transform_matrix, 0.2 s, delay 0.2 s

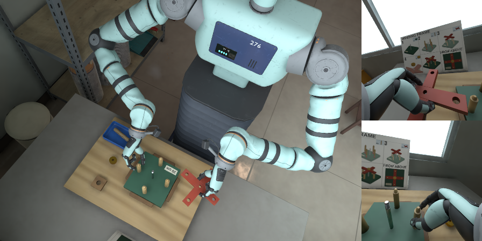R 446 -151 107, 25 52 -81, 89 -46 -2, 13, tips 13 20 105, 13 56 105, 6 37 58. L 424 83 173, 25 -40 -88, -85 -53 0, 25, tips 12 -13 104, 12 -63 106, 5 -37 56. Base. Camera 677 43 1041, -45 -14 -88, -46 88 10
right matrix: 0.390 0.885 0.252 0.446 0.715 -0.464 0.522 -0.151 0.580 -0.023 -0.815 0.107; gripper: 0.013; thumb: 0.013 0.020 0.105; index: 0.013 0.056 0.105; middle: 0.006 0.037 0.058
left matrix: 0.463 -0.851 0.249 0.424 -0.752 -0.525 -0.398 0.083 0.469 -0.003 -0.883 0.173; gripper: 0.025; thumb: 0.012 -0.013 0.104; index: 0.012 -0.063 0.106; middle: 0.005 -0.037 0.056
base: 0.000 0.000 0.000

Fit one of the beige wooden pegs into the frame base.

right matrix: 0.390 0.885 0.252 0.444 0.715 -0.464 0.522 -0.154 0.580 -0.023 -0.814 0.113; gripper: 0.019; thumb: 0.013 0.015 0.105; index: 0.013 0.063 0.105; middle: 0.006 0.037 0.062
left matrix: 0.462 -0.851 0.249 0.425 -0.753 -0.525 -0.397 0.083 0.469 -0.003 -0.883 0.173; gripper: 0.010; thumb: 0.012 -0.017 0.104; index: 0.013 -0.059 0.105
